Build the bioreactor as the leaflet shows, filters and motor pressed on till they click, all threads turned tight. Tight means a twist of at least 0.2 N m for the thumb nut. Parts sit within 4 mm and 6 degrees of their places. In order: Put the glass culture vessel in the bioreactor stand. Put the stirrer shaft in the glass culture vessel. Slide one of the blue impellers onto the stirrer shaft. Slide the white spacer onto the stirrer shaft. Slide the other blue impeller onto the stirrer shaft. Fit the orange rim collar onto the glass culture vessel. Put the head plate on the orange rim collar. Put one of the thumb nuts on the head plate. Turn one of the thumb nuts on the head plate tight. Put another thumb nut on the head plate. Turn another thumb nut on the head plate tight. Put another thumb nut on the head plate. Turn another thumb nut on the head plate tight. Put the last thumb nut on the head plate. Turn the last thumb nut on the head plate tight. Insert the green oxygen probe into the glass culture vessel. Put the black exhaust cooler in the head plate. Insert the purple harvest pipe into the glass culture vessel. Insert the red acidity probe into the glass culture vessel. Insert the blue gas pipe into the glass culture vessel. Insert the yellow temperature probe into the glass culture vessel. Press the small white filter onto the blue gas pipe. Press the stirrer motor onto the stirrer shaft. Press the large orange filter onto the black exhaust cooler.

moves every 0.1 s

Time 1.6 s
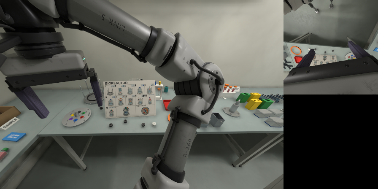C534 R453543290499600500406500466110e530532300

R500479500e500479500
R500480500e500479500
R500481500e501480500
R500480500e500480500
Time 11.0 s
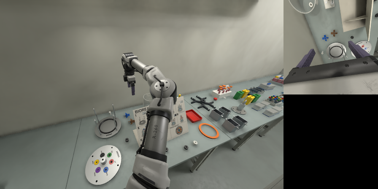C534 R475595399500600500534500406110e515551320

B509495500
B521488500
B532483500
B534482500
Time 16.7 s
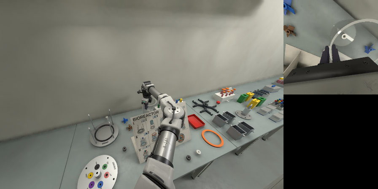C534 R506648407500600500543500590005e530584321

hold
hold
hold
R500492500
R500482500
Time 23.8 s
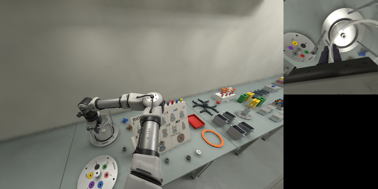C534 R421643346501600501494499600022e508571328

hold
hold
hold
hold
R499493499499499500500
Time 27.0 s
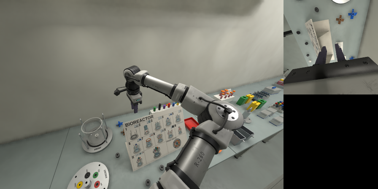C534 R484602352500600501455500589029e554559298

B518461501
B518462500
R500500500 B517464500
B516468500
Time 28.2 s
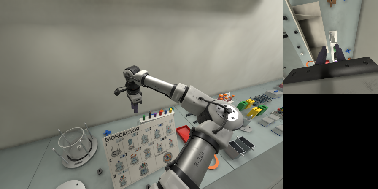C534 R484602353500600500455500589029e554559298

hold
hold
R501504500
R503510500
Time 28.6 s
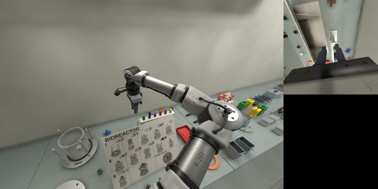C534 R485603353500600500455500589029e554560298

R505520501500501500500
R507527501500502500500
R506529500
R504525500
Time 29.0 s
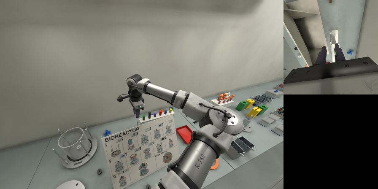C534 R487614353500600500457500590029e556565297

R502518500
R501512500
R500506500
R500503500
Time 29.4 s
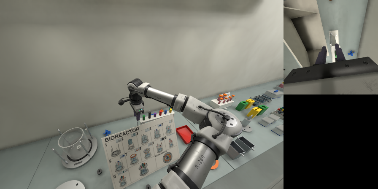C534 R487619353500600500457500590029e557568297

hold
hold
hold
R500504500
R501509500501501501500
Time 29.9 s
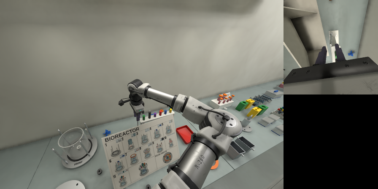C534 R488620353500600501457499590029e557568297

R501516500
R501520501502500501500
R500523500
R500522500
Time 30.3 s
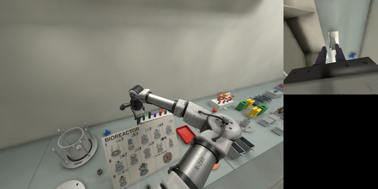C534 R488629353499600503457497590029e559572296

R500517500
R500512500
hold
R500501500
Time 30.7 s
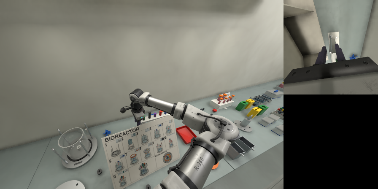C534 R488633353499600503457497590029e559575296

R500500500500500500472
hold
hold
hold
hold
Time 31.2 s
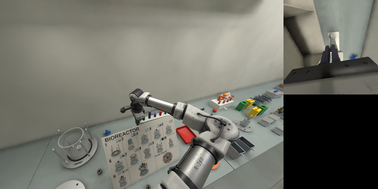C534 R488634353499600503457497590007e559575296

hold
hold
hold
R500493500
R500484500
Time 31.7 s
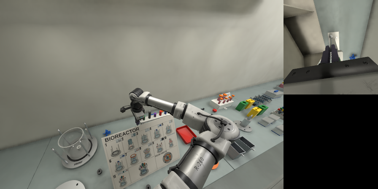C534 R488632353499600502457497590007e559574296

R500471500
R498460500
R490457498
R477461495500501499500
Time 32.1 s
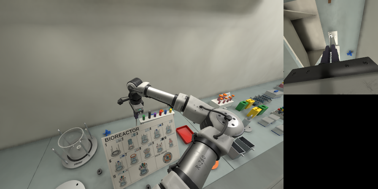C534 R485615352499600503457497590007e558567296

R462471491499502499500
R450478489499502500500
R445482487500502500500
R443482486500502500500
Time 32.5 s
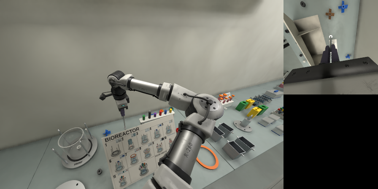C534 R463606347500600502460498592007e546559305

R442482486500502500500
R442483487500503500500
R442483487
R442482486499502501500
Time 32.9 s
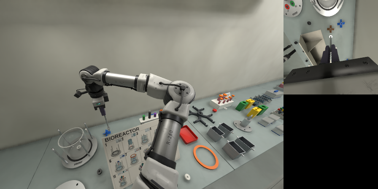C534 R438598342500600501463499593007e527551315

R442482486499502501500e450492517
R443483487500502500500e447501518
R445483487500502500500e447500514
R447485488500502500500
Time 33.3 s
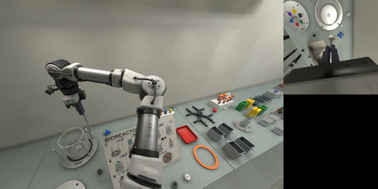C534 R414591336500600500466500594007e504550322

R450491488500502500500
R453500489500502500500
R459515491500502501500
R467529492
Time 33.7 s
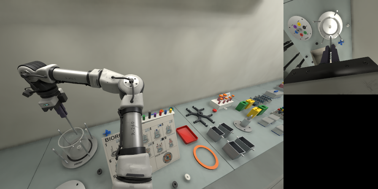C534 R395593331500600500469500595007e485549323

R481543495
R493551498
R500548499
R501539499
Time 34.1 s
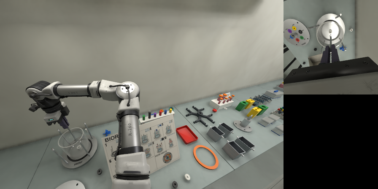C534 R391613330499600500469500595007e481558326

R500527499
R500516500
R500508500
R501504500
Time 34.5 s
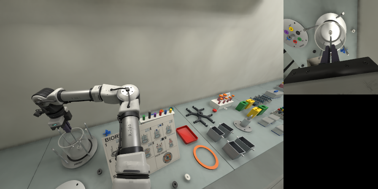C534 R391620330499600500469500595007e481561327

hold
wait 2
R499500500
R497501500
R496502499
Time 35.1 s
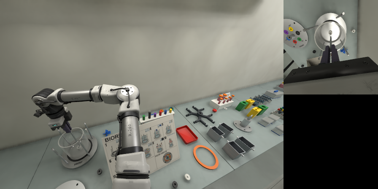C534 R391621330499600500469500595007e481562327

R496503499499500500500
R496503499
R496504499
R497504499
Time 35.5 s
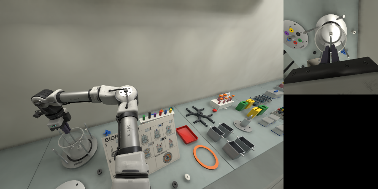C534 R389622330499600499469501595007e479563328

R498505500
R499505500
R500505500
R500505499
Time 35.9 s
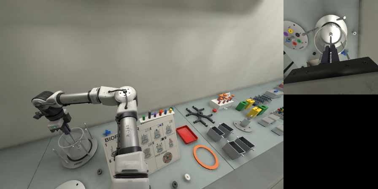C534 R388624330499600499469501595007e479564328

R500506500
R500506500
R500505500
R500504500
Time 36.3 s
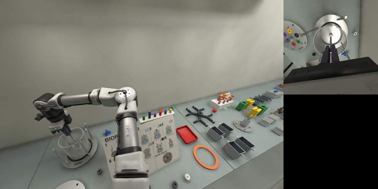C534 R388627330499600499469501595007e478565328

R500505500
R500505500
R500505500
R500505499
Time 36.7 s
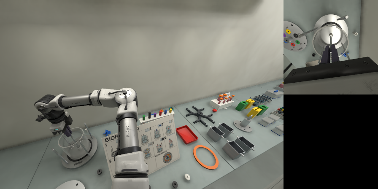C534 R388629330499600499469501595007e478566328

R500506499
R500506500
R500500500
hold
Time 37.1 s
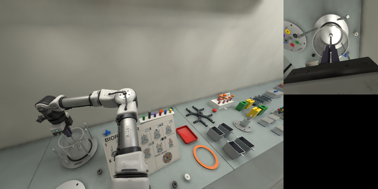C534 R388630330499600500469500595007e478566328

hold
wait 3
R500500500500500500517
hold
hold
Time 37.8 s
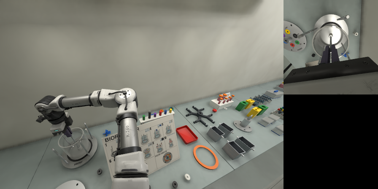C534 R388630330499600500469500595007e478566328

hold
hold
hold
hold
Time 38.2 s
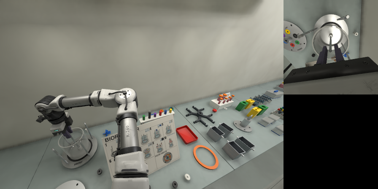C534 R388630330499600500469500595024e478566328

hold
hold
R500493500
R501484501500500500540
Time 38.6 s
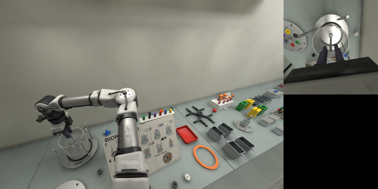C534 R388629330499600499469500595024e478566328

R506473506500501500540
R514468513500501500540
R524477522500501500540
R533492530500501500532
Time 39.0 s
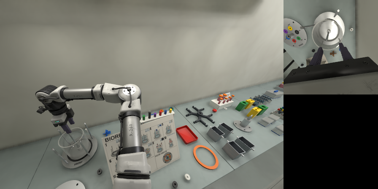C534 R394617335499600500470500595061e484561328

R537507533500502500500
R537516533500502500500
R535522532500502499500
R534526531
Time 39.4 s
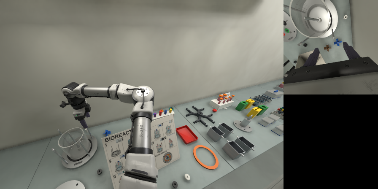C534 R410623349499600500473500596078e497564328

R533529530500502500500
R531530528
R522532520
R512534511
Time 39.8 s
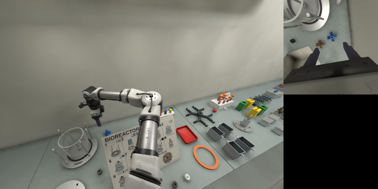C534 R423636361499600499475500597078e506571328

R505527504501500499500
R502518501
R500509500
R500504500
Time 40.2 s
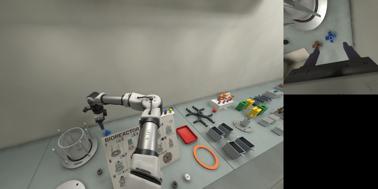C534 R424645362500600500475500597078e507575329

hold
hold
hold
Re498495500
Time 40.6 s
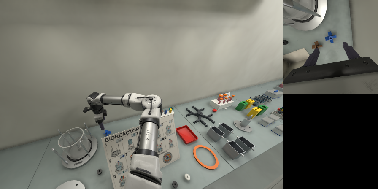C534 R424645362500600500475500597078e507575329

R500501500e496486499
Re496477497
Re493475497
Re495481497
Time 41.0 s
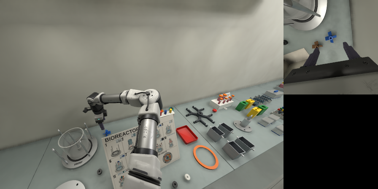C534 R424645362500600500475500597078e505567328

hold
hold
hold
R500505500
R500513500
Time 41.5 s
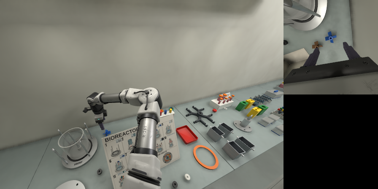C534 R424646362500600500475500597078e504566328

R500525500499500500500
R501534500
R500539500
R500540500500499500500
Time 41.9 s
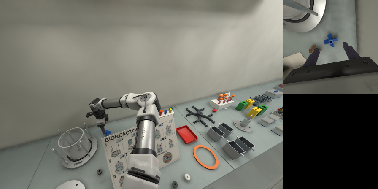C534 R424659362500600499475501597078e502573329

R500535500
R500529500
R500521500
R500515500
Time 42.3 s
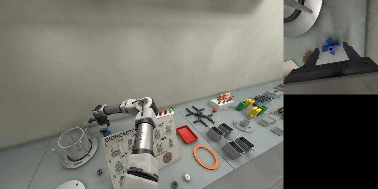C534 R424672362500600499474501597078e500580330

hold
R500502499
hold
R500500500500500501460
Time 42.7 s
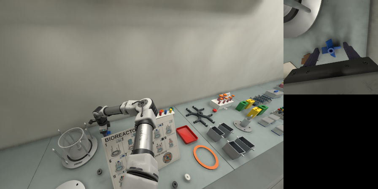C534 R424674362500600499474501597078e500581330

R500500501500500501460
R500500500500500500460
hold
R500500500500500500460
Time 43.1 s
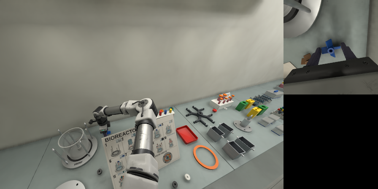C534 R424674362500600499474501597060e501581330

R500500500500500500460
R500500500500500500490
R500500500500500500490
R500500500500500500490
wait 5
R500493500
R500482500
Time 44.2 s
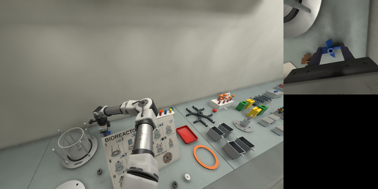C534 R424673362500600499474500597059e501581330

R501466501
R500452501
R500443501
R499439499
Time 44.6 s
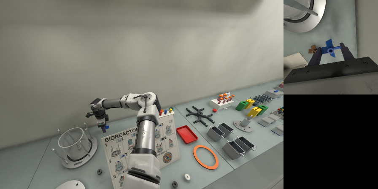C534 R424654362499600500474500597059e503570328

R496438495
R492440491500501499500
R487446486500502499500
R482452481e493486497
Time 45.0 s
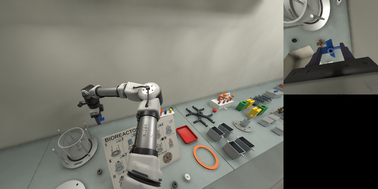C534 R421629358500600500475500597059e503557325

R477453476500502500500e490495500
R473453471499503500500e484497501
R472455468499503500500e480489498
R472462468500502500500e478492499
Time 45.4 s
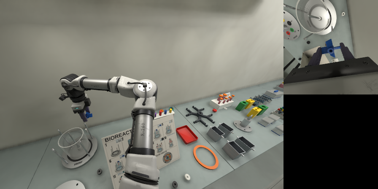C534 R410608346500600499479501598059e497554325

R470482467500502500500e475503503
R470504467500503500500e476507504
R478523475
R487532485
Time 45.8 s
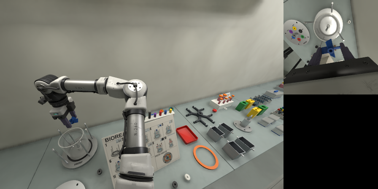C534 R398608333500600500482500598059e488556326

R495528493499500501500
R498519498
R500510500
R500504500
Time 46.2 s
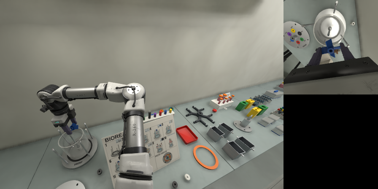C534 R397617331499600499482501598059e487560327

hold
R501501501
hold
R500500500
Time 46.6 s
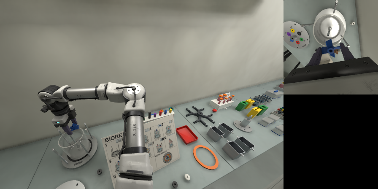C534 R397617332499600499482501598059e487560327

hold
hold
R494502499
R488505497
R483507496
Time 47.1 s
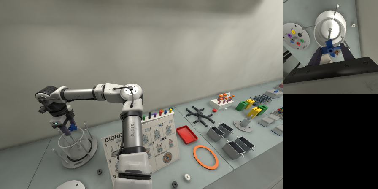C534 R393619331499600499482501598059e485561327

R482508496
R486509496
R492510498501500501500
R497512499
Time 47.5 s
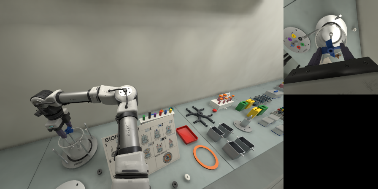C534 R388623330499600499482500598059e479563327

R499515499
R500523500
R500532500
R500535500
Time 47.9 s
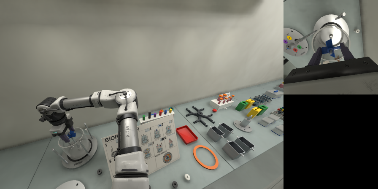C534 R388634330499600499482500598059e479567328

R500533499
R500524500
R500515500
R500506500
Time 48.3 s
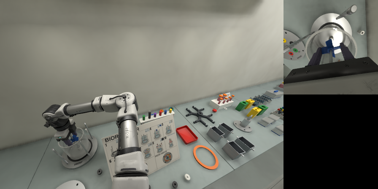C534 R388643330499600500482500598059e478572329

hold
hold
R500500500
R500500500499500500511
hold
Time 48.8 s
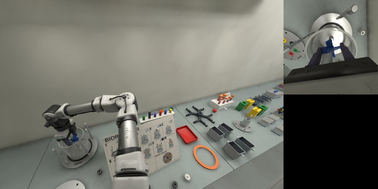C534 R388643330499600499482501598059e478573329

hold
hold
hold
hold
